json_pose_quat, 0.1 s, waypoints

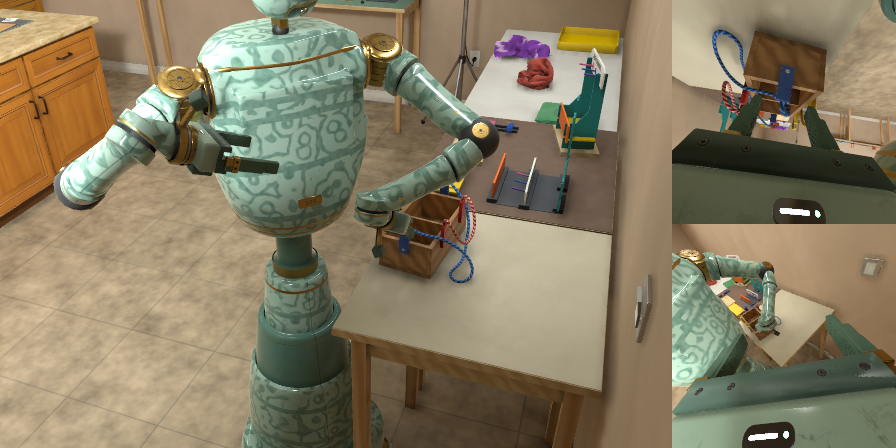R 413 -194 568, -7 93 -37, 100 8 0, 110. L 191 213 163, -43 56 -71, -80 -60 1, 61. Base. Camera 1411 -478 1068, -78 33 -53, 41 91 -3
{"right": {"position": [0.413, -0.194, 0.568], "rotation": [0.411, -0.562, -0.608, -0.381], "gripper": 0.110}, "left": {"position": [0.191, 0.213, 0.163], "rotation": [0.168, -0.825, 0.416, 0.344], "gripper": 0.061}, "base": [0.000, 0.000, 0.000]}

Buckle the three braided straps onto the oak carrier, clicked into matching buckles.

{"right": {"position": [0.412, -0.194, 0.568], "rotation": [0.410, -0.563, -0.608, -0.382]}, "left": {"position": [0.214, 0.182, 0.239], "rotation": [0.177, -0.825, 0.411, 0.345], "gripper": 0.070}}
